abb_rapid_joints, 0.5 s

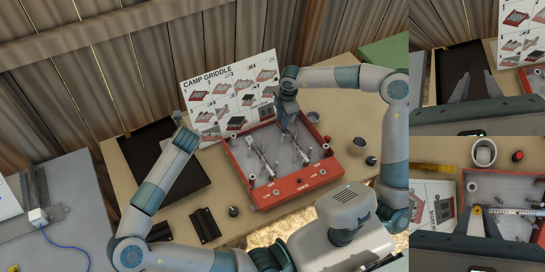R joints 147 14 -140 96 -32 68 138, 566 -104 77, 0 0 -100, -100 7 0, 32. L joints 151 58 -115 114 -79 82 53, 567 340 193, 58 0 -82, 0 -100 0, 41. Torso joints 439. Base. Camera -149 462 1239, 55 -18 -82, -37 -93 -5
T_ROB_R: MoveAbsJ [147.2,13.5,-139.7,95.7,-32.4,68.5,138.0], vmax, fine, tool0;
T_ROB_R: g_MoveTo 32.3;
T_ROB_L: MoveAbsJ [150.8,57.6,-114.8,114.4,-79.1,82.1,52.9], vmax, fine, tool0;
T_ROB_L: g_MoveTo 40.8;
Set_torso [438.7];
Set_base [0.0,0.0,0.0];

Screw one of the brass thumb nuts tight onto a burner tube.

T_ROB_R: MoveAbsJ [136.6,21.9,-120.6,94.9,-47.9,80.1,104.4], vmax, fine, tool0;
T_ROB_L: MoveAbsJ [150.8,57.7,-114.8,114.5,-79.1,82.0,52.9], vmax, fine, tool0;
